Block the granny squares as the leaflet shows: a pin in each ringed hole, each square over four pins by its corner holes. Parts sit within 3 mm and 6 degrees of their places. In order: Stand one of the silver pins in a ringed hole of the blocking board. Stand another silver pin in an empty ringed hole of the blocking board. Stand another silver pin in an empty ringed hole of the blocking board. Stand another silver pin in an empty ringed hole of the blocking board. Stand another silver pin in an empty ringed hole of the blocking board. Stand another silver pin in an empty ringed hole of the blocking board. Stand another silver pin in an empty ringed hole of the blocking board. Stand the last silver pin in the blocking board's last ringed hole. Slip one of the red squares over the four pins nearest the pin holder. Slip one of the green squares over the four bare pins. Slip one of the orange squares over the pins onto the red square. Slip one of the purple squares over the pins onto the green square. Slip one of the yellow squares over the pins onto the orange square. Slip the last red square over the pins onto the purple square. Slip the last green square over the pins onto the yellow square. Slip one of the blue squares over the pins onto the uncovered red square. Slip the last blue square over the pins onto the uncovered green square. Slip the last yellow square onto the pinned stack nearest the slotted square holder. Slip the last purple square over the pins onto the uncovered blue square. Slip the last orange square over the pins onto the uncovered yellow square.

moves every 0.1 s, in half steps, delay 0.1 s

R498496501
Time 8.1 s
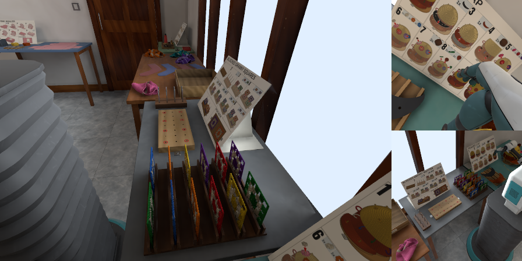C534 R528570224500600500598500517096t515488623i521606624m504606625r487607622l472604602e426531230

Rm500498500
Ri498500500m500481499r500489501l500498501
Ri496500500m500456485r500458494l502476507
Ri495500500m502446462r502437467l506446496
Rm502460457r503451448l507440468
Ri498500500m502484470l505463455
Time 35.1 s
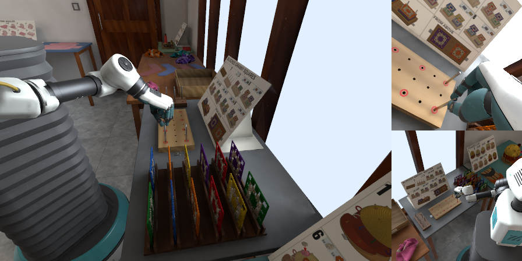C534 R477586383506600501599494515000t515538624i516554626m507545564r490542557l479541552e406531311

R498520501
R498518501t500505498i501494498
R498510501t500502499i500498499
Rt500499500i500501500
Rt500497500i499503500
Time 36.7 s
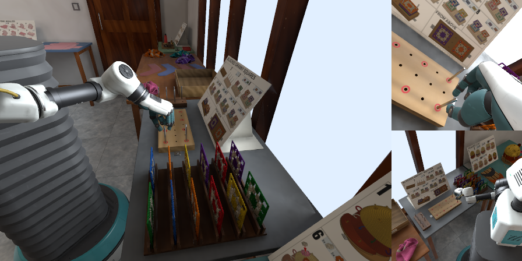C534 R477591383506600501599494515006t515531624i515563626m507542572r490540566l479539559e403534313

R501452509500498500500
R500450539500488500500
R500460576500480500500
R500476608500472500500
R500490625500466500500
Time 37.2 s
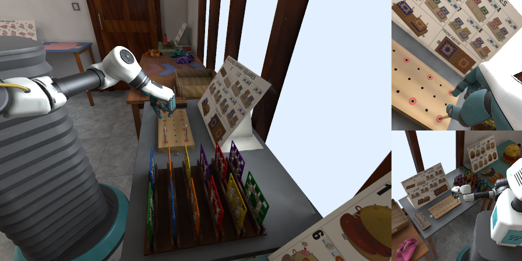C534 R477582390506600502597493523006t515531624i515562626m506543574r490540566l478539560e406535316

R499496632500464500500
R499496632500464500500
R500496629500464500500
R501496626500464500500
R501494626500464500500
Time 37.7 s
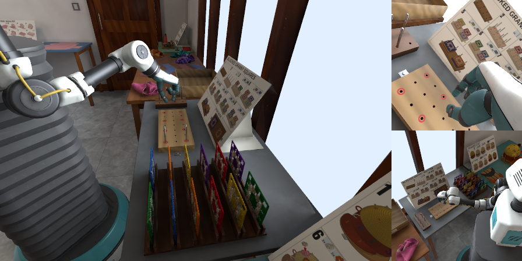C534 R477581426505600503584494554006t515531624i515562626m506543574r490540566l478539560e401550351

R499494627502464499500
R497494628502464499500
R498496626502464499500
R499496618502466499500
R500498604502470499500
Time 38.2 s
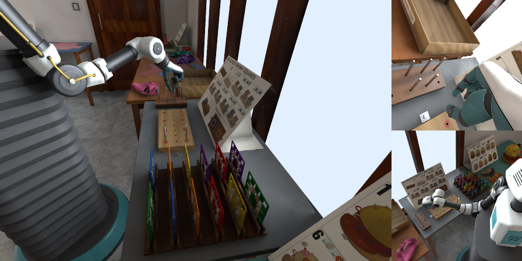C534 R478580459504600505562494578006t515531624i515562626m506543574r490540566l478539560e404548381

R500508572500480500500
R498516540500488500500
R496514514
hold
hold
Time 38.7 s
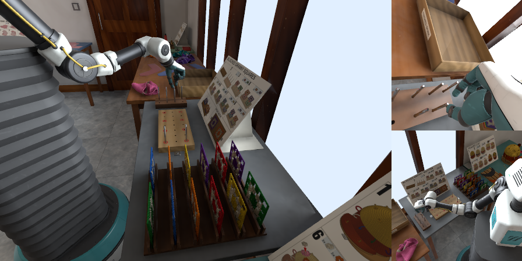C534 R478583473503600505551494586006t515531624i515562626m506543574r490540566l478539560e408542395

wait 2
R496496498
hold
R498496497
hold
R497496499
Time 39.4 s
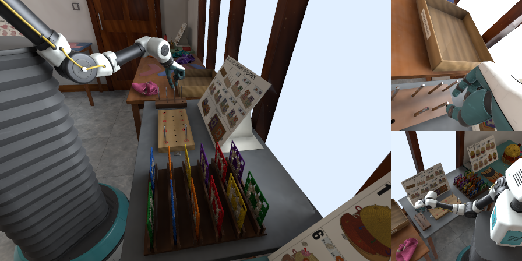C534 R478583472503600505552494585006t515531624i515562626m506543574r490540566l478539560e408542394

hold
R498506501
R498522501
R498534501
R498534501
R498522501
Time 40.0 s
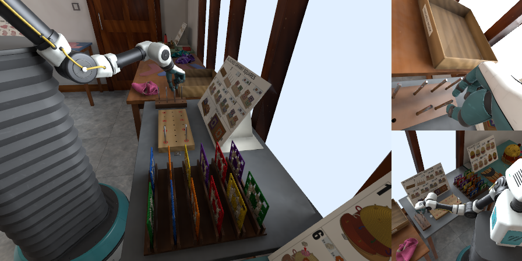C534 R478589473503600505551494586006t515531624i515562626m506543574r490540566l478539560e408542394

R497508499
hold
hold
Rt500504500i501494500
hold
Rt500504500i501493500
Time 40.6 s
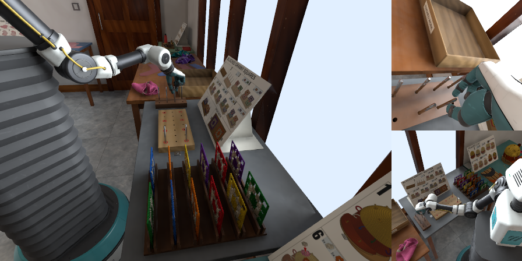C534 R478591473503600505551494586005t515532624i516561626m506543574r490540566l478539560e408542394

Rt500504500i501494500
Rt500504500i501494499
Rt500501500i500496499
Rt500504499i500494498m500500499r500500499l500500499
Rt501508497i501492497m501500497r500500497l501500497
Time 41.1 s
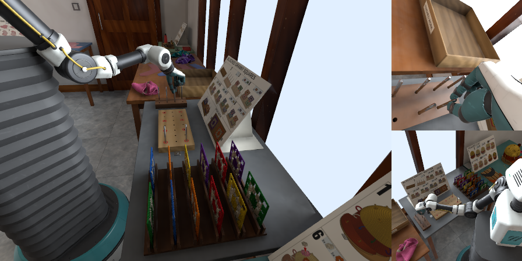C534 R478591473503600505552494585000t515536625i517554626m506543574r490540566l478539560e408542394

hold
Rt501509497i501492497m500500497r500500497l501501497
Rt501508498m500500497r500500497l501500497
Rm500500497l500500498
Rm500500497r500500497l500500498
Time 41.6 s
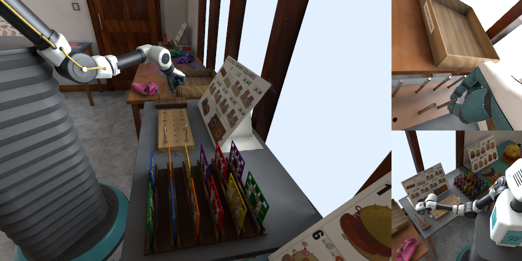C534 R478591473503600505552494586000t515537624i516553626m506543570r490540562l479540556e408542394

R497484499
R497460499m500500497r500501498l500501498
R500438493
R502426480500498500500
R508436454500496500500m500501499r500501499l500501499
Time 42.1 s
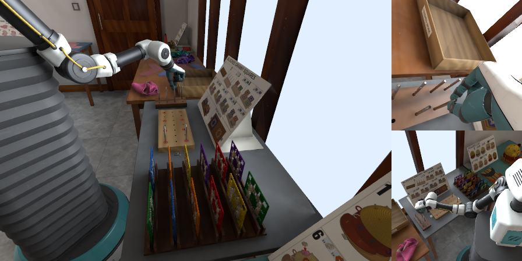C534 R478584472503600505552494585000t515537624i516553626m506543565r490541559l478540553e408542394

R518458418500494500500
R524482389500492500500
R526492381500490500500
R527496378500490500500
R525498379500490500500
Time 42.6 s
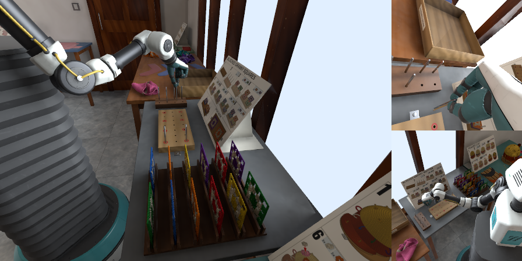C534 R483576451503600506547493588000t515537624i516553626m506544564r490542558l478541552e415545373

R525498379501492502500
R526498381501492502500
R525496387500492500500
R523498395500492500500
R519496416498492501500
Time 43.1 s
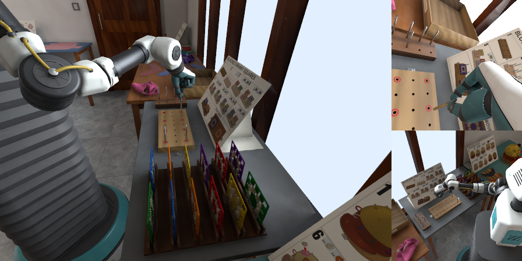C534 R490576420503600506540493592000t515537624i516553626m506544564r490542558l478541552e428533335

R514498439
R506496467500498500500
R502498487
hold
R498498501
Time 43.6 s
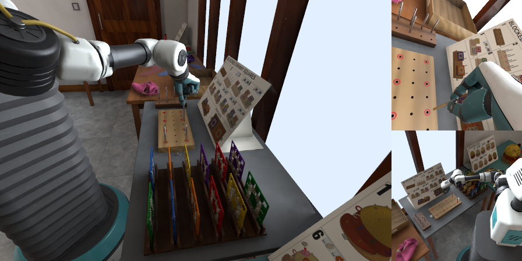C534 R493576406502600506536493593000t515537624i516553626m506544564r490542558l478541552e434517319

hold
hold
R498518501
R497538499
R497544499
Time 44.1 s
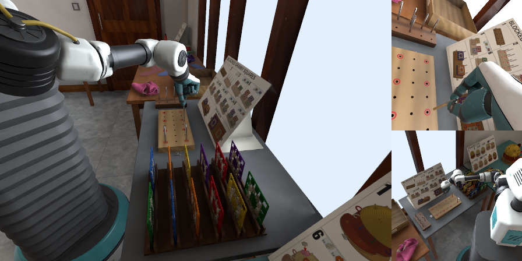C534 R493577406502600506536493593000t515537624i516553626m506544564r490542558l478541552e434518319

R498534501
R498524501
R498516501
R499506503
hold
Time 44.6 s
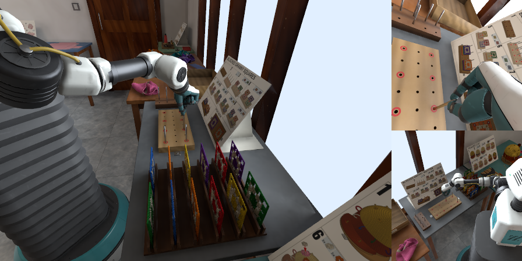C534 R493586405502600506536493593000t515537624i516553626m506544564r490542558l478541552e430525323

hold
hold
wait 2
Rt502508497i501493498r500501500
hold
hold
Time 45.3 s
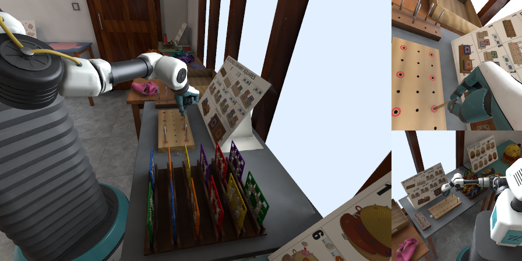C534 R493586406502600506536493593000t515537624i516553626m506544564r490542558l478541552e429526324

R499506503
R499516503
R498520504
R498518504t501506498i501494498
R499510503t500502499i500498499
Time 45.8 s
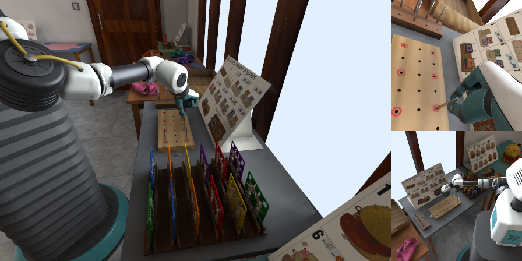C534 R493589406502600506536493593000t515537624i516553626m506544564r490542558l478541552e428528326

Rt500499500i500501500
Rt500497500i499503500
Rt500495500i499505500
Rt500493500i499510499m500499504r500498503l500500502
Rt500497500i499507499m500499505r500498504l500499503
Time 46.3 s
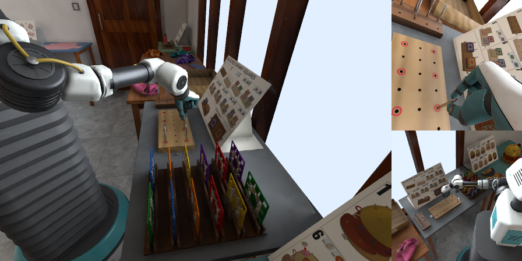C534 R494591406502600506536493593003t515532624i516557626m506544565r490542558l478541552e428529327

Rt500500501m500500503r500498504
Rm500500502r500498503l501497504
Rt500501500m500500502r500500502l501498503
Rr500500502l501499503
Rm500500502r500500502
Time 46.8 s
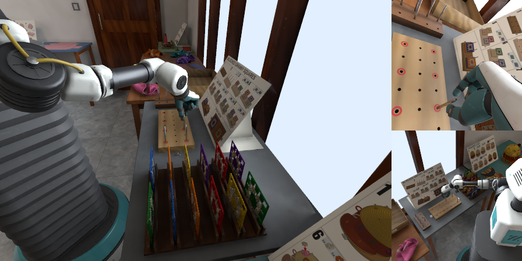C534 R494591406502600506536493593007t515531624i515563625m507543571r490540564l479538558e428529327

Rm500500502r500500502
R498494501m500500502l500501501
R498474501m500500502r500501501
R497452506m499500502
R487448530500498500500
R474458559500494500500
R463474588500492500500
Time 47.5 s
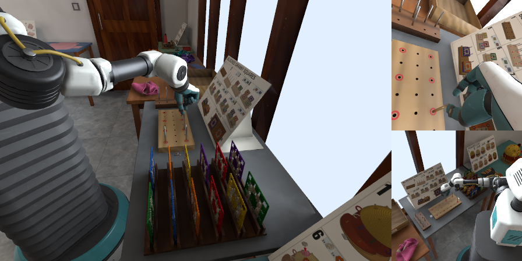C534 R493585407503600506536493593007t515531624i515563625m506543574r490540566l479539559e430527325

R455486606500492500500
R453494615500492500500
R453496615500492500500
R453496612500492500500
R452496610500490500500
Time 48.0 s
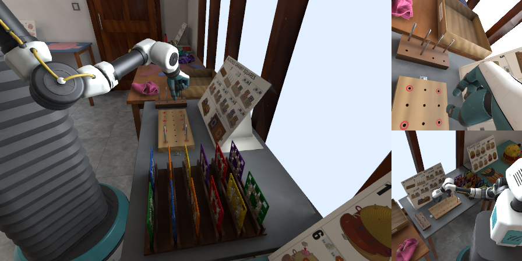C534 R482581434502600507529493595007t515531624i515563625m506543574r490540566l479539559e421542351

R452494610500490500500
R452494610499492498500
R456496601499492498500
R462498586500494500500
R474506559500496500500
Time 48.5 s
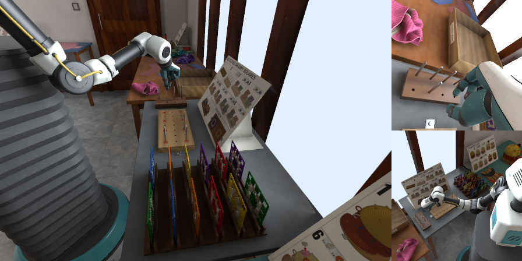C534 R471581462501600506521494598007t515531624i515563625m506543574r490540566l479539559e410545382

R484516532
R493512511
hold
hold
R497498499
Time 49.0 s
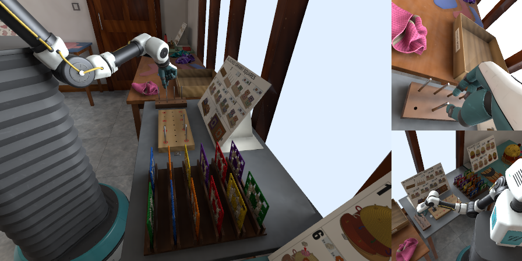C534 R467583471501600506519494598007t515531624i515563625m506543574r490540566l479539559e407544390

R497500499
R500514500
R500530500
R500536500
R498530501
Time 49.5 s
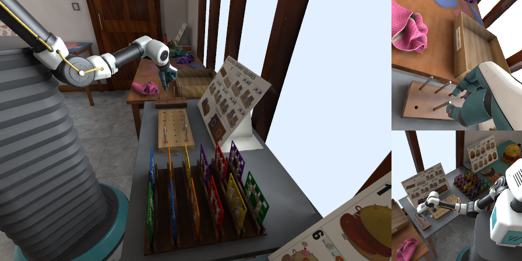C534 R468587471501600506519494598007t515531624i515563625m506543574r490540566l479539559e407544390

R497514499
R497502499
Ri501499500
Rt500504500i501497500
hold
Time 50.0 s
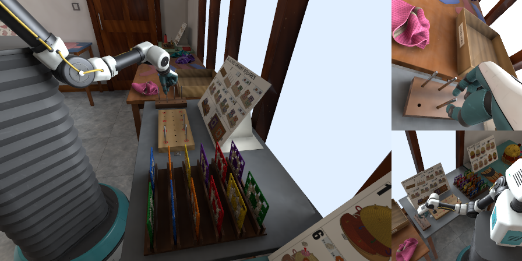C534 R468591471501600506519494598007t515531624i516563625m506543574r490540566l479539559e407544390

Rt500504500i500497500
Rt500504500i500497500
Rt500504500i500497500
Rt500504500i500497500
Rt500504500i500497500
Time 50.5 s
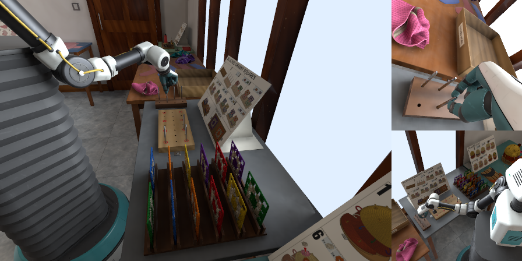C534 R468591471501600506520494598000t515538624i516558625m506543574r490540566l479539559e407544390

Ri500496500
Rt500503499i500497499
Rt501506497i501494497m501500497r500500497l500500498
hold
Rt501508498i501493498m500500497r500500497l501500497
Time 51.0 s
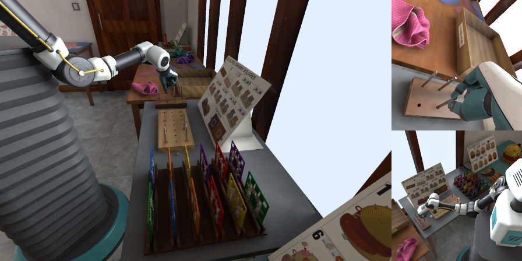C534 R468591471501600506520494598000t515539624i516556625m506543572r490540564l479539558e407544390

Rt500508498m500500497r500500497
Rm500500497l501501498
Rm500500497r500500497l500500498
R497492499
R497472499t501507498m500500497r499501498l500500498
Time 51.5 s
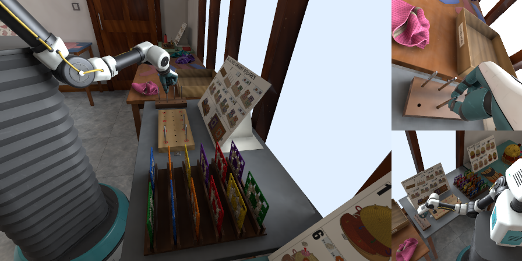C534 R468591471501600506520494598000t515540624i516556625m506544568r491540560l479540555e407544390

R498448497
R499430487
R500428468m500501498r500501499l500501499
R503448434500504500500
R507472399500508500500
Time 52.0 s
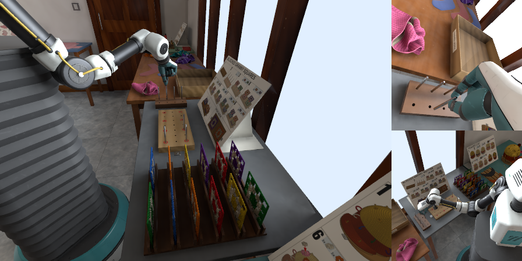C534 R468577467501600506520493598000t515540624i516556625m507544565r490541558l479541553e408545388

R509492382500508500500
R508496378500508500500
R510498377501510502500
R509500379501510502500
R511500378498508501500
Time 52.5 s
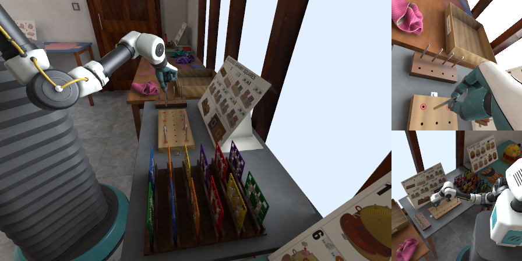C534 R471576439502600507527493596000t515540624i516556625m507545564r490542558l478541552e413547355

R509500379498508501500
R508498389500508500500
R507500404500508500500
R507498427500506500500
R504498454
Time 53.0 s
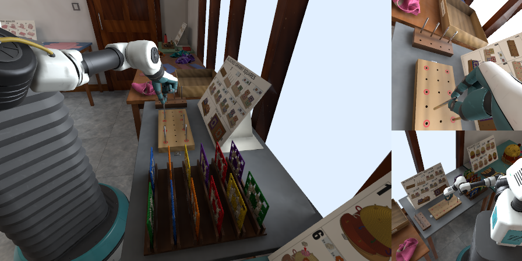C534 R473576407502600506535493593000t515540624i516556625m507545564r490542558l478541552e426521314

R501498478
hold
hold
hold
hold
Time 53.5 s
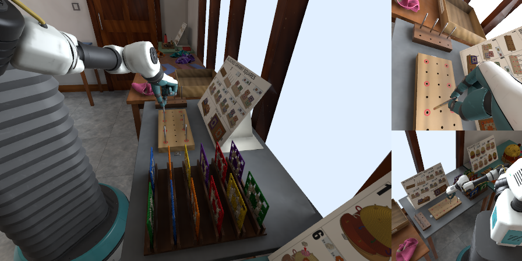C534 R474576403502600507535493593000t515540624i516556625m507545564r490542558l478541552e432507307

hold
R498516501
R498536501
R497542502
R497536502
R497526502
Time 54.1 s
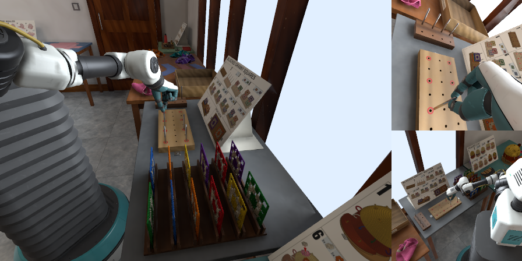C534 R474582402502600507536493593000t515540624i516556625m507545564r490542558l478541552e426516309

R498518501
hold
R498500501
hold
hold
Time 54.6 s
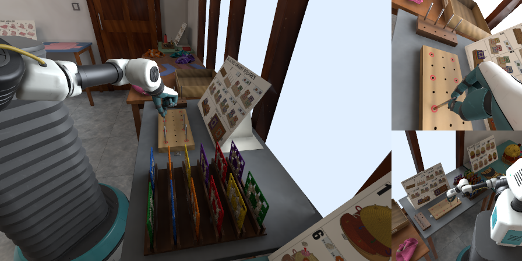C534 R474587402502600507535493593000t515540624i516556625m507545564r490542558l478541552e422522311

R499506503
R498516501
R498520501
R498518501t501506498i501495498
Rt500502500i500498500
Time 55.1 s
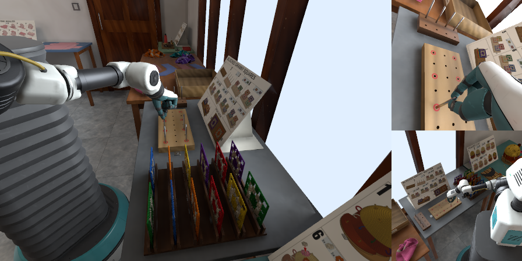C534 R473589402502600506535493593000t515540624i516556625m507545564r490542558l478541552e420525313

R499502503t500499500i500501500
Rt500497500i500503500
Rt500495500i499505500
R498498501t500492500i499506500m500501503r500500502l500499502
Rt500494500i499503500m500501504
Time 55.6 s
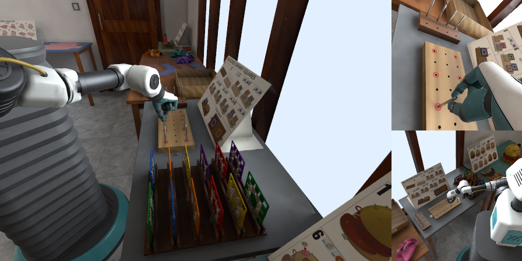C534 R474591402502600507535493593000t515537625i516558625m507545564r490542558l478541552e419526314

Rt500497500i500501500m500499506r500499506l500499505
Rm500499504
Rr500499505l501499504
Rm500500502r500500502l500500502
Rr500500501l500500501
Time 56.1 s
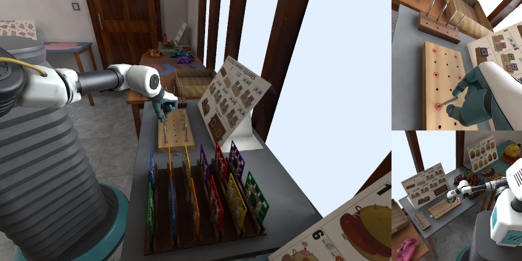C534 R473591402502600507535493593007t515531625i515563626m507544570r490540565l479539559e419526313

Rm499500502r500500501l500500501
R499494503m499500502
R501474502m500500502
R500454507
R503448533
R507458565
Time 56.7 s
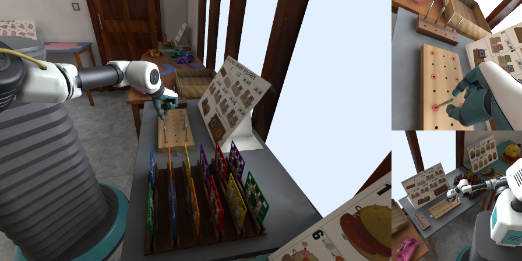C534 R474587402503600507535493593007t515531625i515563626m506544574r490540566l478539560e422522312

R514474593
R517488615
R516494625
R516494625
R517494622
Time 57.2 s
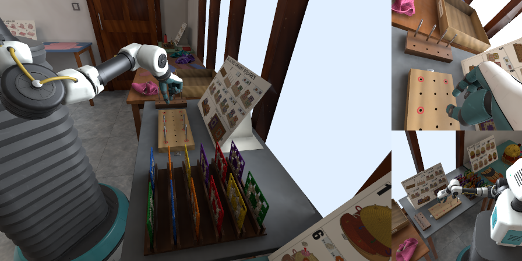C534 R477581426502600507536493593007t515531625i515563626m506544574r490540566l478539560e418541339

R516496620
R515496618
R516494620
R516492617
R516494616
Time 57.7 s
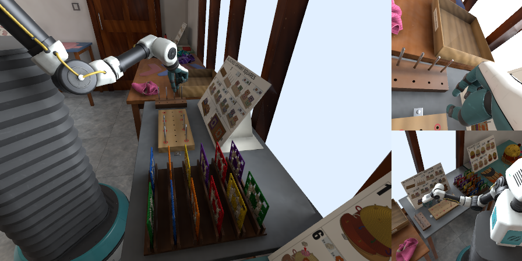C534 R482581457502600506535494593007t515531625i515563626m506544574r490540566l478539560e416544379

R515496607
R513496592
R510506561
R504516532
R502514508
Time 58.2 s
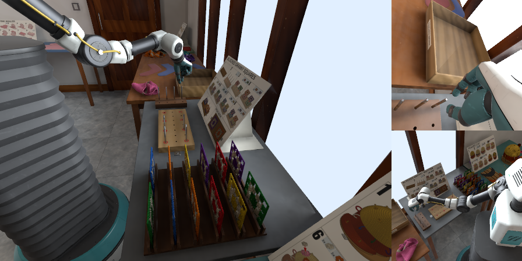C534 R486581483502600506535494593007t515531625i515563626m506544574r490540566l478539560e419531404

R500502500
R499498498500502500500
hold
hold
R497516499
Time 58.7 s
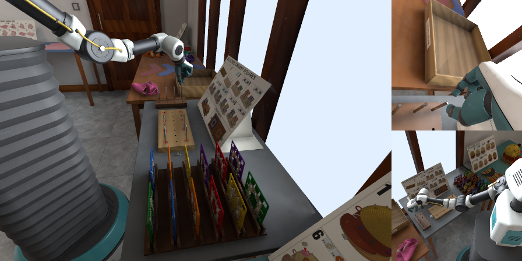C534 R487583485502600506536494593007t515531625i515563626m506544574r490540566l478539560e420529406

R497532499
R497536499
R498526501
R498514501
hold
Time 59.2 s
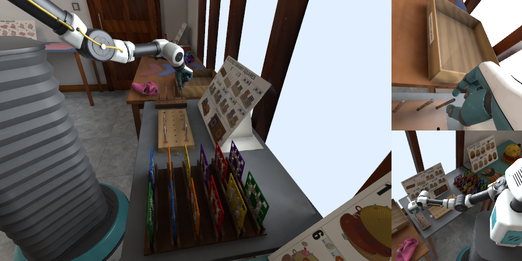C534 R487590485502600506536494593007t515531625i515563626m506544574r490540566l478539560e420528407

hold
Rt500506500i500495500
hold
Rt500506500i500494500
Rt501506500i501494500
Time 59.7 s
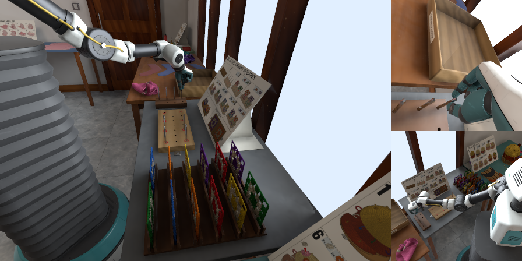C534 R487591485502600506536494593000t515536625i516558626m506544574r490540566l478539560e421527407

Rt500505500i501494500
Rt500502499i500497499
Rt500506497i501493497m500499499r500500498l501500499
Rt501508497i502492496m500500497r500500497l501500497
Rt501510497i501495498r500500497
